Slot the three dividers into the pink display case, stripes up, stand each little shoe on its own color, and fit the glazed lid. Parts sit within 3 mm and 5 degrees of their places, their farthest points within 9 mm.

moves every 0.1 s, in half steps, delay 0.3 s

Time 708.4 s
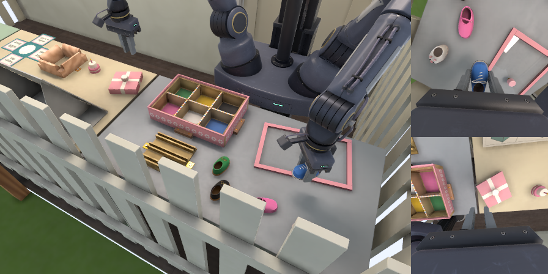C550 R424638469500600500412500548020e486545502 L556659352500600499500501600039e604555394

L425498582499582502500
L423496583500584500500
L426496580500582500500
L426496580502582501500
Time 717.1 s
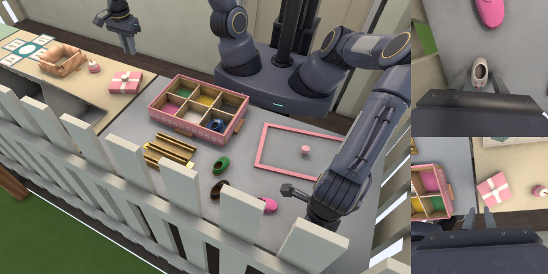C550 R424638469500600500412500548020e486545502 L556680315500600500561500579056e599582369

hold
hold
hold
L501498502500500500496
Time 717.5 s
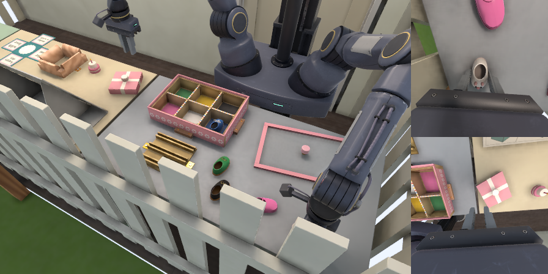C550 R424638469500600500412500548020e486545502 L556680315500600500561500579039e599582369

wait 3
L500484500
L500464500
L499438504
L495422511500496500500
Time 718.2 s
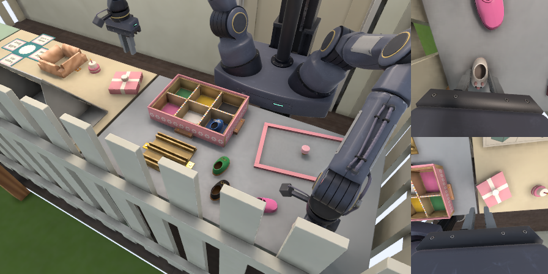C550 R424638469500600500412500548020e486545502 L556680316500600500561500579039e599582369

L479426534500484500500
L460444560500472500500
L442466580500462500500
L433484592500456500500
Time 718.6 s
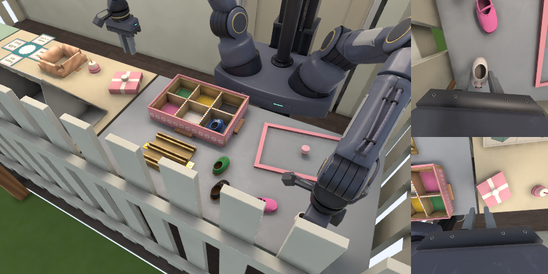C550 R424638469500600500412500548020e486545502 L555666317500600500559500581039e600576372

L426494601500452500500
L426496601502452501500
L426498603502452501500
L429498599500452500500e459482531
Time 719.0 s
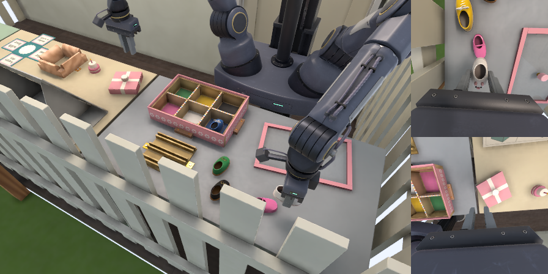C550 R424638469500600500412500548020e486545502 L542660335500600499534501594039e595566381

L426496601500450500500e454484534
L429496599502452501500
L428498601501452502500
L429498599499452502500
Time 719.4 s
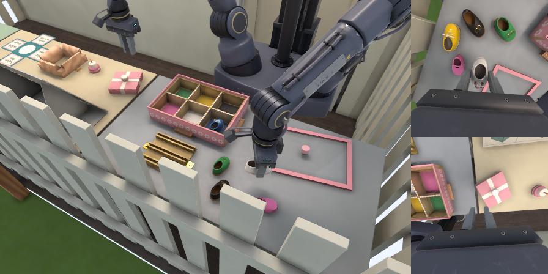C550 R424638469500600500412500548020e486545502 L526660357500600499498501600039e586561389

L429496597500452500500
L429496599502452501500
L426496601502452501500
L426496601499452502500
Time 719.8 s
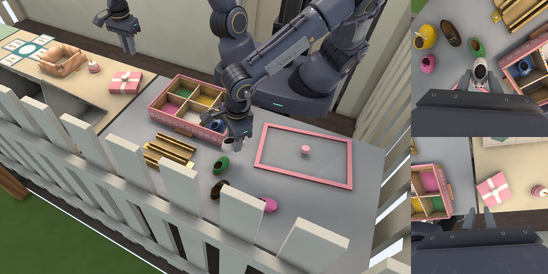C550 R424638469500600500412500548020e486545502 L510659378500600499463501593039e575558398

L428498601499452502500
L431498598500452500500
L435504591500454500500
L442510580499460502500
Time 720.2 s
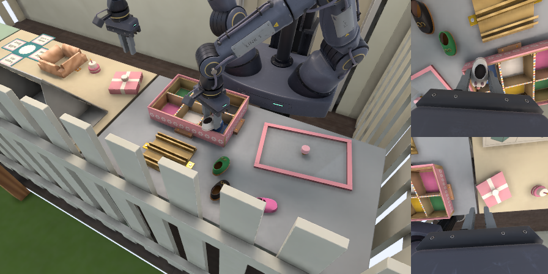C550 R423638469500600500412500548020e486545502 L494659400500600500433500574039e562558409

L463516555501474502500
L482518528501486502500
L494512509
hold
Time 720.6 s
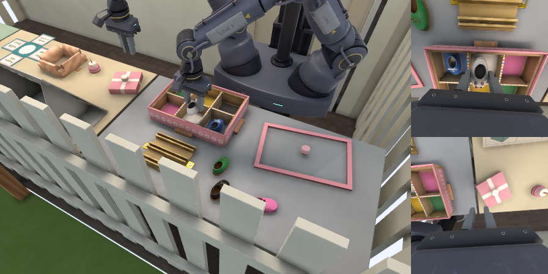C550 R423638469500600500412500548020e486545502 L481660419500600499413501550039e550562422

L502498501500500500500
hold
L504500501
L504516499500502500500
L502534499500504500500
L502554501
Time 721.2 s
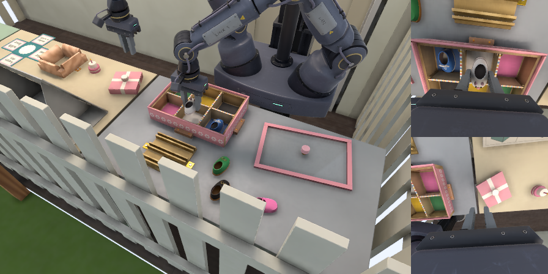C550 R424638469500600500412500548020e486545502 L479663421500600500411500546039e547563425

L504562501
L504554501
L502534501499500502511
L502516501
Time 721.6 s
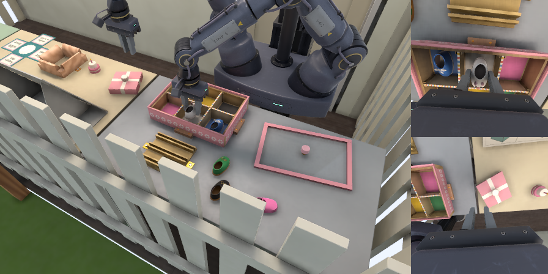C550 R424638469500600500412500548020e486545502 L479670420500600500412500548039e544566424

L502502501500500500500
hold
hold
hold
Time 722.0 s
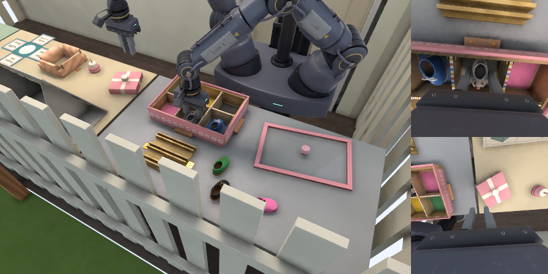C550 R424638469500600500412500548020e486545502 L480678420500600500412500548039e541570424

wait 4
L504500501
hold
hold
hold
L502482501
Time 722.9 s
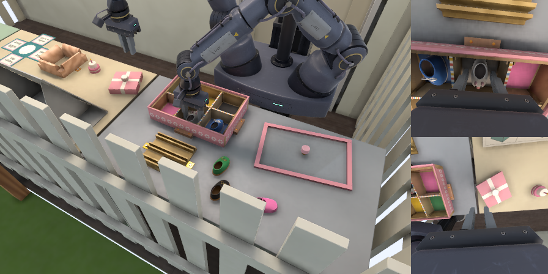C550 R424638469500600500412500548020e486545502 L480678421500600500412500548050e541570424

L502464501
L502440501
L505424497500500500506
L513430483500502500500
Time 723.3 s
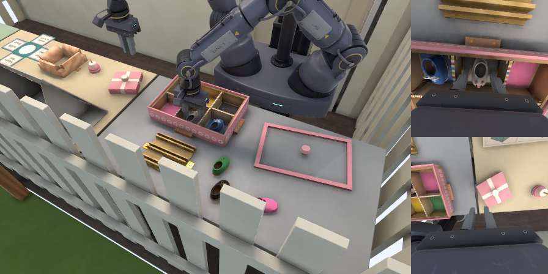C550 R423638469500600500412500548020e486545502 L480676420500600500412500548050e541570424

L523446460500504500500
L537470429500506500500
L547486405500508500500
L555494392500510500500
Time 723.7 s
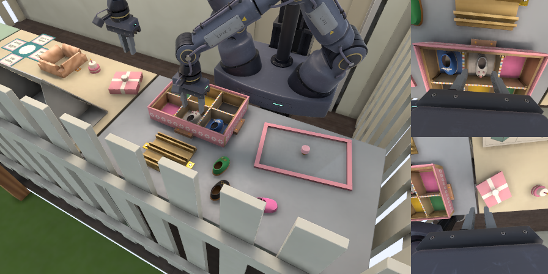C550 R424638469500600500412500548020e486545502 L481662418500600500413500549056e547563423

L555498390500510500500
L554502394500510500500
L554508396498510499500
L550518403498508499500
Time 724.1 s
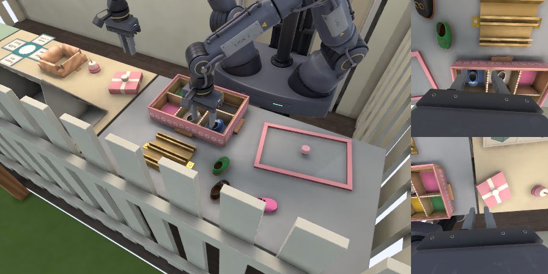C550 R424638469500600500412500548020e486545502 L491659397500600500416499554056e556560413

L540528424500506500500
L525532453500504500500
L511530482
L503518497
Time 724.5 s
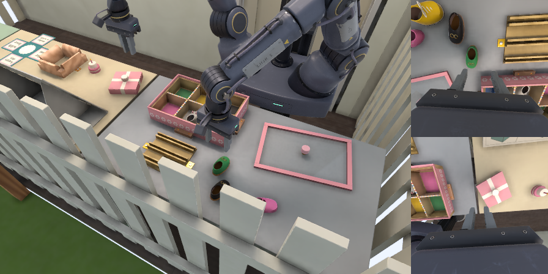C550 R424638469500600500412500548020e486545502 L501662375500600500420500560056e562562402

hold
hold
hold
L503508503500502500500
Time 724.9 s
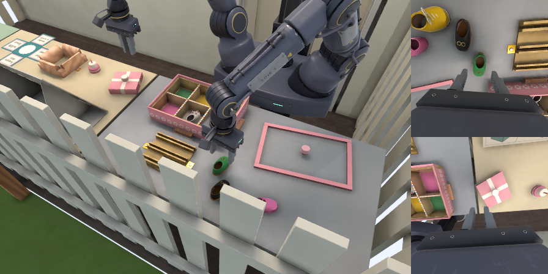C550 R423638469500600500412500548020e486545502 L503668371500600500421500561056e562565398

L506520502500504500500
L506540502
L504550501
L502544501
L502528501
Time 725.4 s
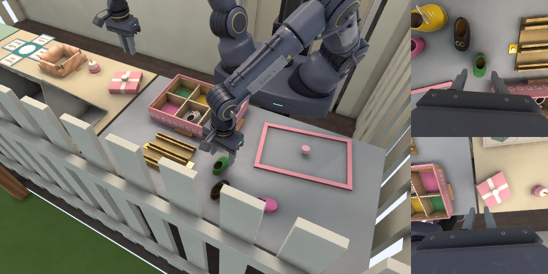C550 R424638469500600500412500548020e486545502 L503671371500600500422500562056e562565397

L502514501
L502504501
hold
L502498501500500500480
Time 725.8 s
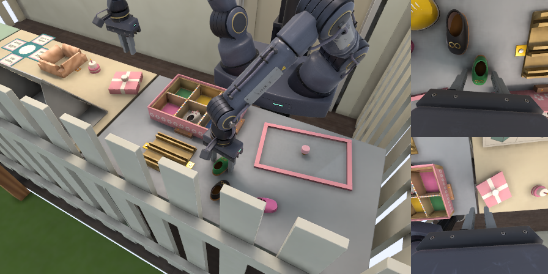C550 R424638469500600500412500548020e486545502 L504679371500600500422500562056e558570396

hold
hold
hold
hold
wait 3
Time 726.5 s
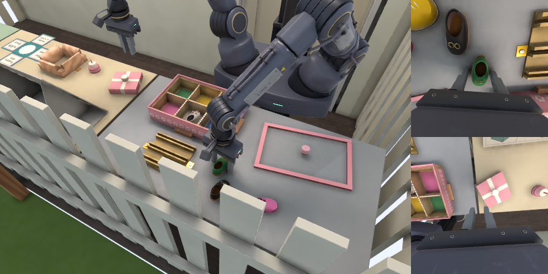C550 R424638469500600500412500548020e486545502 L504680371500600500422500562045e558570395

L502482501499500502496
L502462501
L502434501
L501418504
L494422521
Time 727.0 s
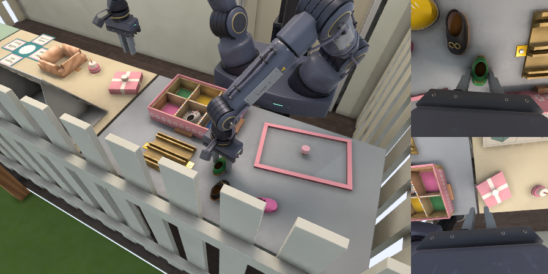C550 R423638469500600500412500548020e486545502 L503678371500600500422500562039e559569396

L487442544500498500500
L472466575501494498500
L461482602501492498500
L453492616500494500500
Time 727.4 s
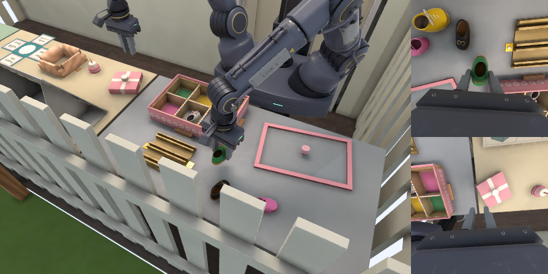C550 R424638469500600500412500548020e486545502 L503665371499600500422499562039e564562400

L455496618499494502500
L454498620500492500500
L453498616500492500500
L453498616501494502500
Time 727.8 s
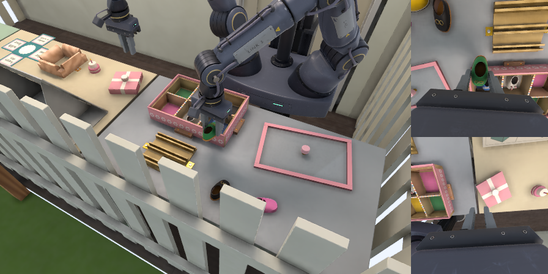C550 R423638469500600500412500548020e486545502 L496658389500600500419500559039e560559410

L455500618501494502500
L455498617500494500500
L455500617500492500500
L457504609
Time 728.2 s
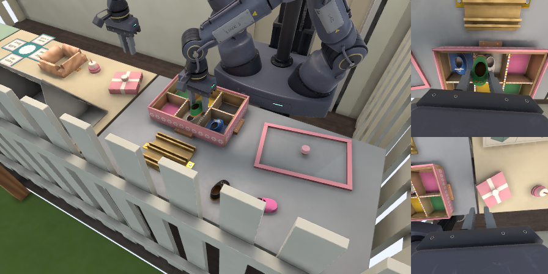C550 R423638469500600500412500548020e486545502 L485658418500600500416500554039e552559423

L461510602502494501500
L473516572
L487518536499498502500
L496512514
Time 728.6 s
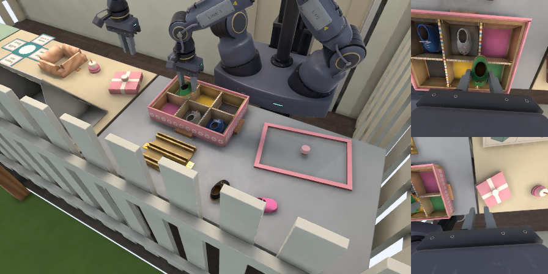C550 R424638469500600500412500548020e486545502 L475659443500600499413500550039e544563437

L501504504
hold
hold
L502516501
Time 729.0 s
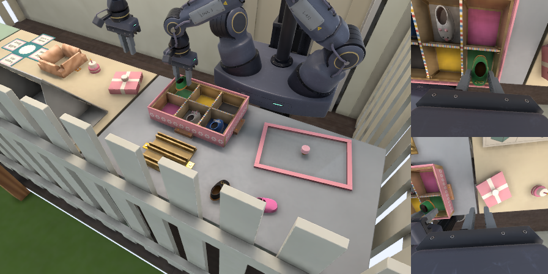C550 R424638469500600500412500548020e486545502 L471662453500600500412500548039e540568443

L502536501
L502556501
L502564501
L502554499
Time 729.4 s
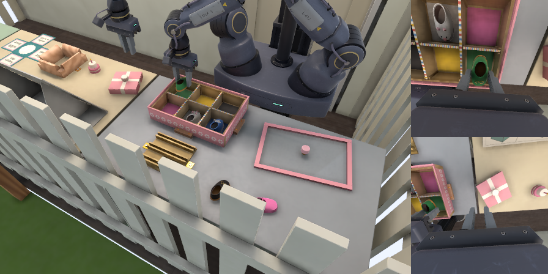C550 R424638469500600500412500548020e486545502 L471665453500600500412500548039e540568443

L502534499500502500511
L502516501
hold
hold
